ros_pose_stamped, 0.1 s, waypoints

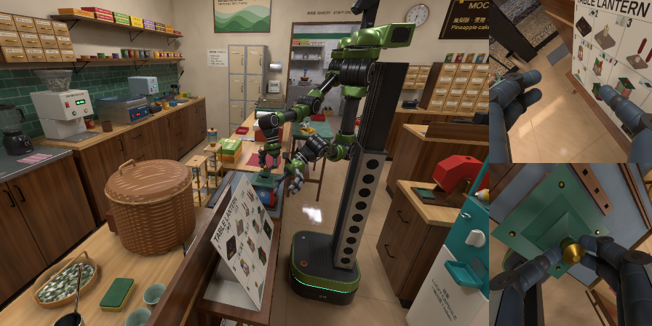R 446 346 1106, 23 -18 -96, 77 -57 29, 18, tips 0 -18 145, 12 17 146, -12 17 146. L 341 638 1161, 27 86 -44, 73 -48 -49, 65, tips 0 41 145, 12 -40 146, -12 -40 146. Base. Camera 333 1383 1611, 19 -89 -42, -98 -22 1
right_pose: {position: {x: 0.4456, y: 0.3463, z: 1.1058}, orientation: {x: 0.884, y: 0.444, z: 0.065, w: 0.133}}
right_gripper: {position: 0.0176}
right_thumb: {thumb_x: 0.0000, thumb_y: -0.0176, thumb_z: 0.1450}
right_index: {index_x: 0.0115, index_y: 0.0173, index_z: 0.1461}
right_middle: {middle_x: -0.0115, middle_y: 0.0169, middle_z: 0.1463}
left_pose: {position: {x: 0.3409, y: 0.6383, z: 1.1608}, orientation: {x: -0.797, y: -0.287, z: -0.320, w: 0.424}}
left_gripper: {position: 0.0645}
left_thumb: {thumb_x: 0.0000, thumb_y: 0.0414, thumb_z: 0.1453}
left_index: {index_x: 0.0115, index_y: -0.0402, index_z: 0.1463}
left_middle: {middle_x: -0.0115, middle_y: -0.0402, middle_z: 0.1463}
base: {forward: 0.0000, left: 0.0000, turn_left: 0.000}

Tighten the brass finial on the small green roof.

right_pose: {position: {x: 0.4472, y: 0.3474, z: 1.1056}, orientation: {x: 0.988, y: -0.042, z: -0.004, w: 0.147}}
right_gripper: {position: 0.0039}
right_thumb: {thumb_x: 0.0000, thumb_y: -0.0071, thumb_z: 0.1411}
right_index: {index_x: 0.0115, index_y: 0.0093, index_z: 0.1433}
right_middle: {middle_x: -0.0115, middle_y: 0.0095, middle_z: 0.1438}
left_pose: {position: {x: 0.3409, y: 0.6390, z: 1.1611}, orientation: {x: -0.796, y: -0.292, z: -0.317, w: 0.424}}
left_gripper: {position: 0.0643}
left_thumb: {thumb_x: 0.0000, thumb_y: 0.0411, thumb_z: 0.1452}
left_index: {index_x: 0.0115, index_y: -0.0402, index_z: 0.1464}
left_middle: {middle_x: -0.0115, middle_y: -0.0402, middle_z: 0.1464}
base: {forward: 0.0002, left: 0.0008, turn_left: 0.000}
